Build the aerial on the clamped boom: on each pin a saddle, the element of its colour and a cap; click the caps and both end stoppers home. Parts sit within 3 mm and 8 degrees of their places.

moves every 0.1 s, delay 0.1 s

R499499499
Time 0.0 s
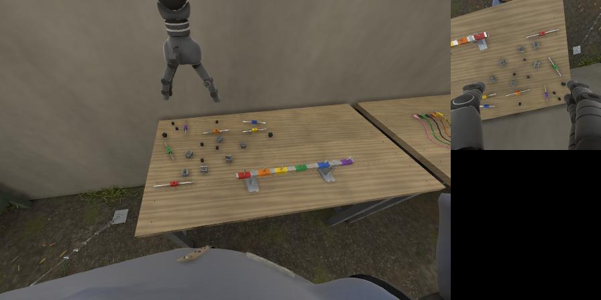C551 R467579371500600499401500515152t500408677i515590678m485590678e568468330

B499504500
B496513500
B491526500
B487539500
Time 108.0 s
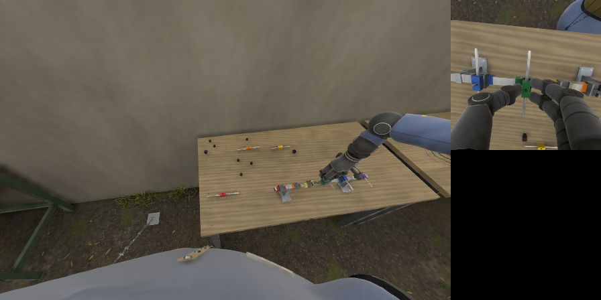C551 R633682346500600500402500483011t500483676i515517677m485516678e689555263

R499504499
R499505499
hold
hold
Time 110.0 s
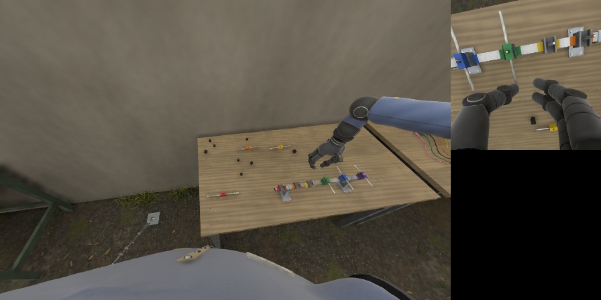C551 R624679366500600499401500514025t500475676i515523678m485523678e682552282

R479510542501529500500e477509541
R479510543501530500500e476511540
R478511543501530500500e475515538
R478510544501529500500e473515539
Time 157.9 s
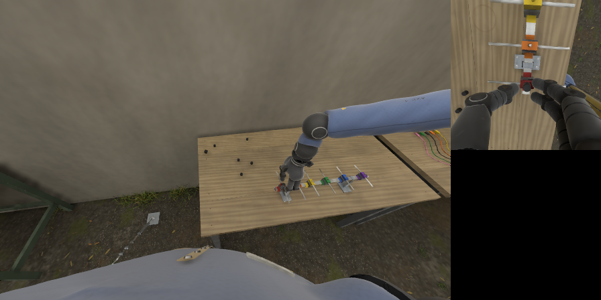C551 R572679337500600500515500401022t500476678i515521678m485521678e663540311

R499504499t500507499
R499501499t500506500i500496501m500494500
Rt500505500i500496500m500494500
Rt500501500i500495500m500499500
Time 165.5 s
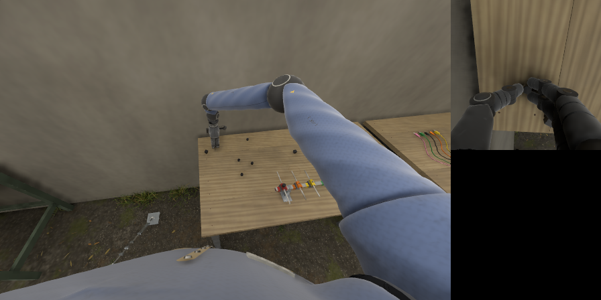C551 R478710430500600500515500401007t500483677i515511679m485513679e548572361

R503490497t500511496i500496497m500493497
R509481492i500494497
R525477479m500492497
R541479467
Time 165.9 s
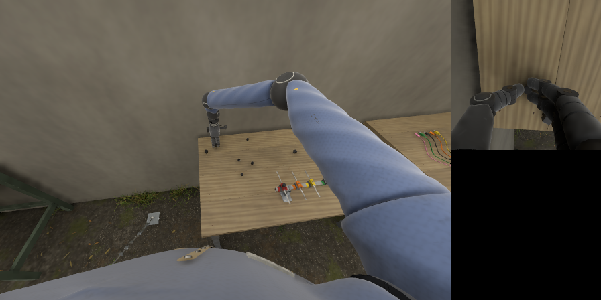C551 R480706428500600500515500401004t500485676i515511678m485513678e552568361

R550481460e566478497
R552484458e564479493
R551484458
R551485459
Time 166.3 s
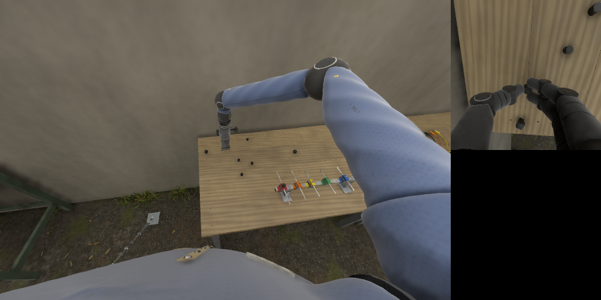C551 R498699414500600501515501401004t500485676i515511678m485513678e579558360

R550486459
R550485458
R551484458e556484478
R551485458e555484475
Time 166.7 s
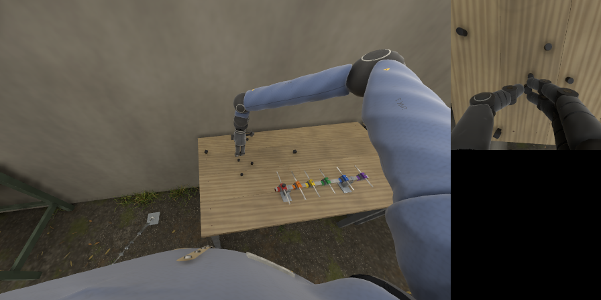C551 R520693397500600501515501401004t500485676i515511678m485513678e605552353

R551485459e552486473
R551486458e552488470
R550484459e552487467
R550486458e551490464
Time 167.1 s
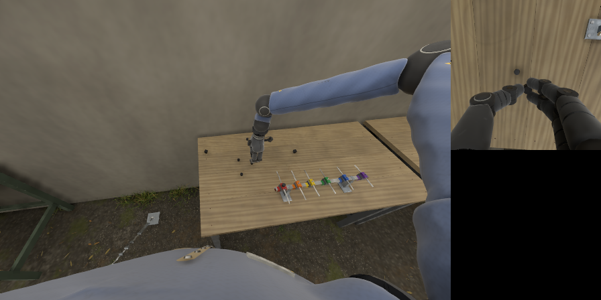C551 R542686380500600501515501401004t500485676i515511678m485513678e628544342

R551485459e552489459
R550485459e550491456
R550484459e550491452
R550484459e548492449
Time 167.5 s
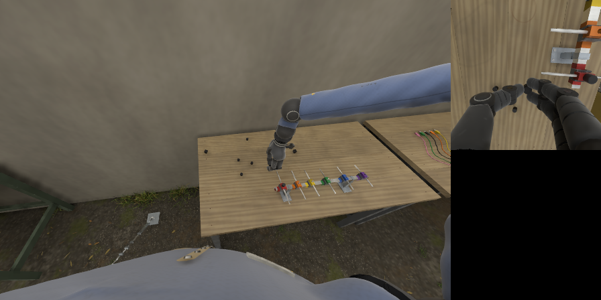C551 R563680363499600501515501401004t500485676i515511678m485513678e649539325

R548486461e544493448
R545487462e540498447
R535489470e535511452
R526494478e528517461
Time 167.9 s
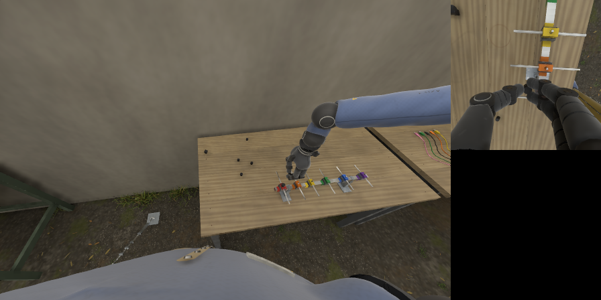C551 R584674347499600501515501401004t500485676i515511678m485513678e668536303

R517500487
R508505493
R502507497
R500506499
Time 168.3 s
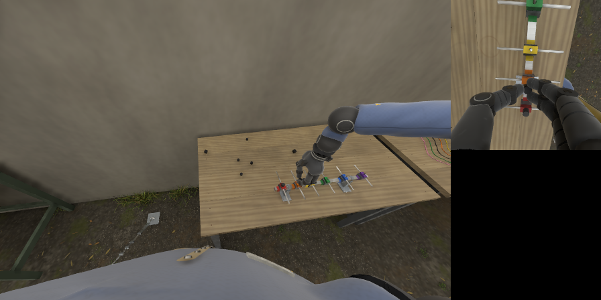C551 R592674341500600500515500401004t500485676i515511678m485513678e676541292

R499504499
hold
R499500499
R499500499
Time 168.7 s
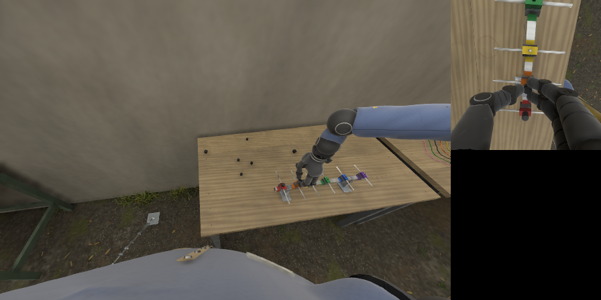C551 R593676340500600500515500401004t500485676i515511678m485513678e676542292

hold
hold
hold
hold
hold
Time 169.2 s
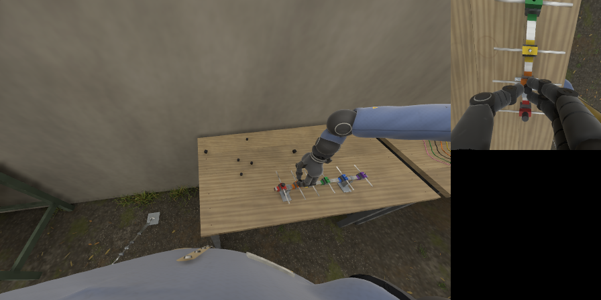C551 R593677341500600500515500401004t500485676i515511678m485513678e676543292

R498499499
hold
hold
R498498499
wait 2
R500500499i500495498m500491496
R500502499
R500502499
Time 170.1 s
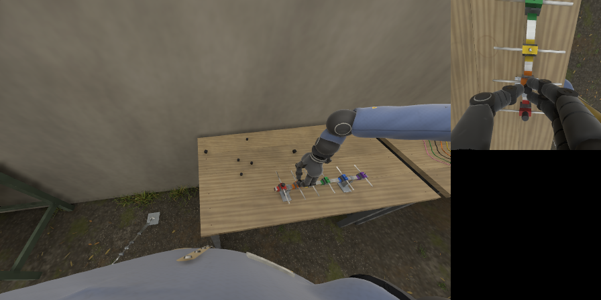C551 R592677340500600500515500401004t500485676i515511678m485513678e676543292

R499502499
R499502499
R499502499
R499503500
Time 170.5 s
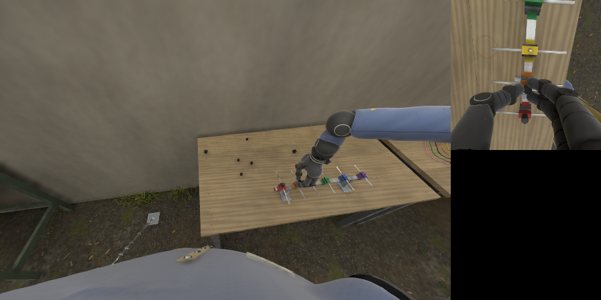C551 R593679340500600500515500401004t500485676i515511678m485512678e676544293

R499503499
R499502499
hold
hold
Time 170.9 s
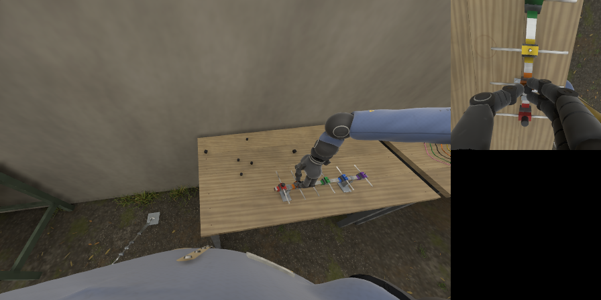C551 R593680340500600500515500401004t500485676i515511678m485512678e676545293

hold
Rt500504498i500498499m500496498
Rt500501500i500499500m500500501
Rt500499500i500501500m500501500
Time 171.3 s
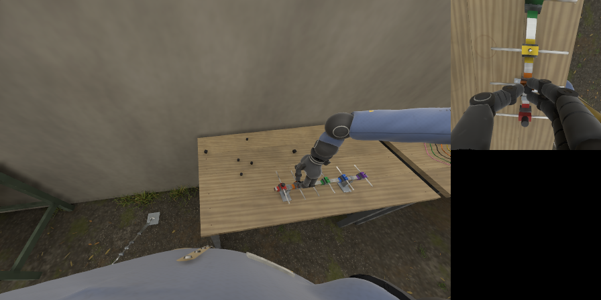C551 R593680340500600500515500401004t500485676i515511678m485513678e676545293

Rt500497500i500503500m500503500
Rt500496499i500504499m500503499
Rt500494500i500508500m500507500
Rt500496500i500508500m500506500
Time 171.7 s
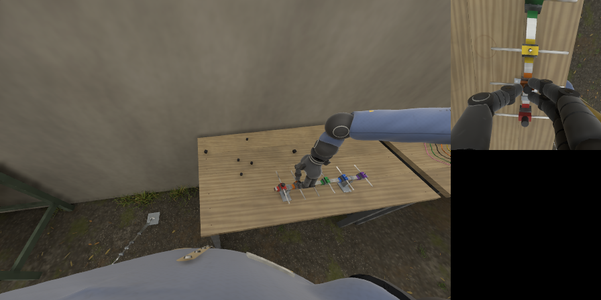C551 R593680340500600500515500401011t500481676i515514677m485516678e676545293

Ri500505500m500504500
Ri500502500m500501500
hold
R499496498
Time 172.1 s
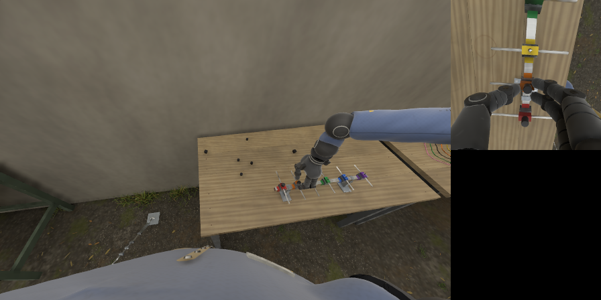C551 R593680340500600500515500401020t500478676i515521678m485521678e676545293

R499491497
R499488493
R499488488
R500491486
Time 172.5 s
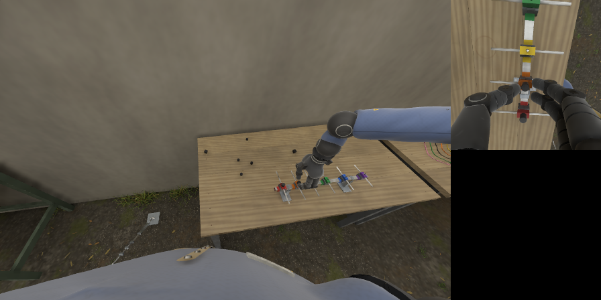C551 R593677339500600500515500401020t500478676i515521678m485521678e677544291

R500495487
R500498490e504500492
R499500494e502500496
R499501498e502501497
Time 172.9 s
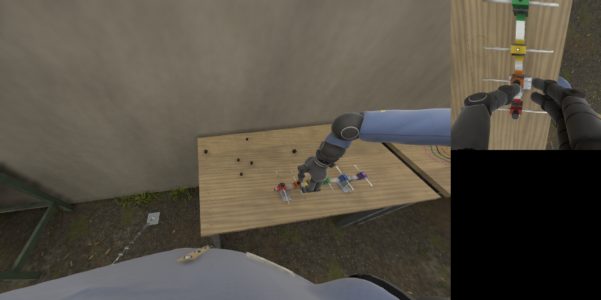C551 R593676334500600500515500401020t500478676i515521678m485521678e679543288

R499502499
R499503499
R498504499
R498505499
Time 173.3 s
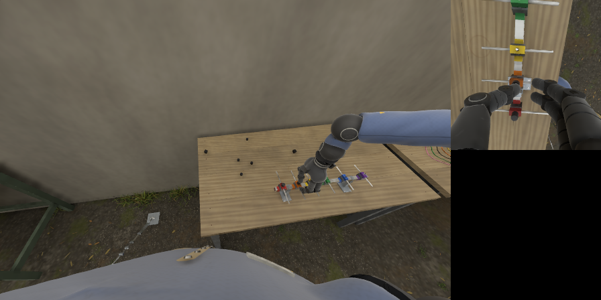C551 R594677334500600500515500401019t500479676i515521678m485521678e679543288

R499507499t500499501
R499509498
R499511497t500497502
R499512497t500496503
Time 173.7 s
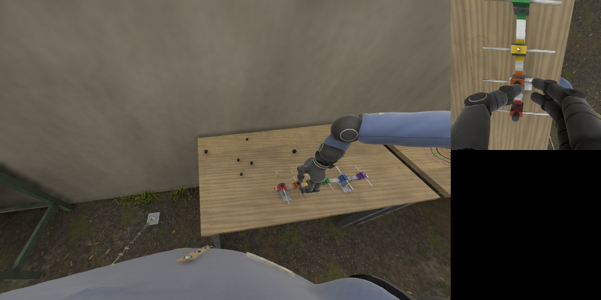C551 R594678335500600502515502401017t500481675i515521678m485521678e679544288

Rt500495503
Rt500494504
Rt500493505
Rt500492505
R499506496t500491505
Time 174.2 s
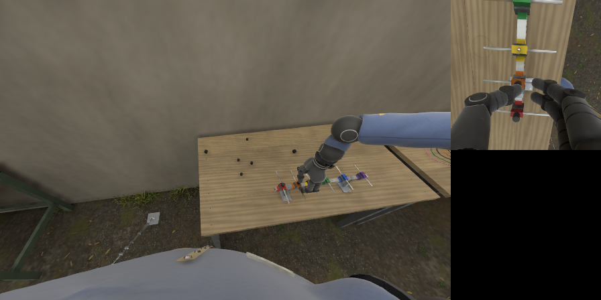C551 R594678336500600503515503401016t500482674i515521678m485521678e679545288

R499498496
R499494501t500491504
R497495509t500492503
R496498513t500499500
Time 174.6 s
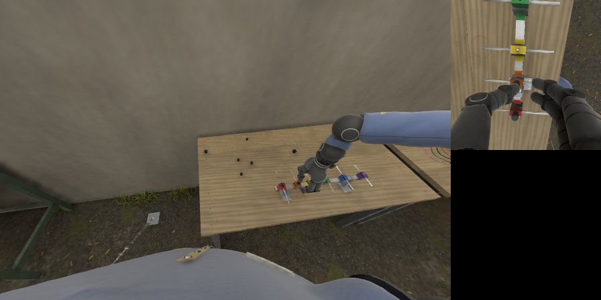C551 R594676335500600501515501401023t500475679i515521678m485521678e679544288

R496504513t500504498e495498510
R497508510t500505497e496502508
R498509504t500504498
R499508500t500508499i500496501m500495500
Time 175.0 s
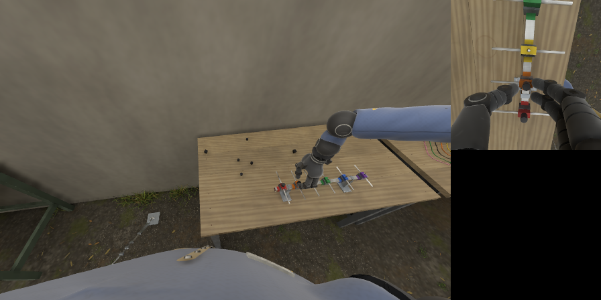C551 R593678340500600500515500401022t500476678i515521678m485521678e676543292

R500505499t500506500
Rt500505500i500495500m500495500
Rt500505500i500494500m500495500
R498498500t500506500i500494500m500495500
